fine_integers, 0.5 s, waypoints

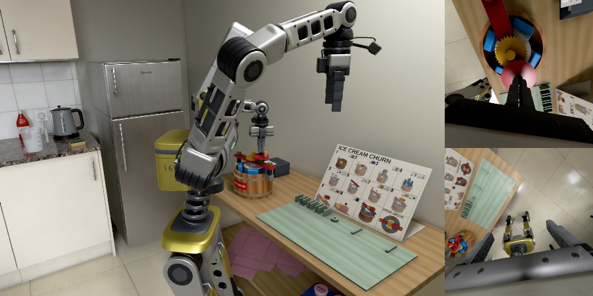R 392 -100 575, 0 0 -100, 0 -100 0, 110. L 174 516 241, 0 0 -100, 97 26 0, 4. Base. Camera 256 -942 712, -18 94 -30, 98 18 -2
39155,-10045,57493,-31412,17,-10,11000,17394,51636,24112,-19129,-24895,-26,392,0,0,0

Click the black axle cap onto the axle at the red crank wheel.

39158,-10045,57491,-31411,18,-10,11000,17424,51606,22452,-19137,-24889,-16,696,2,-6,-1
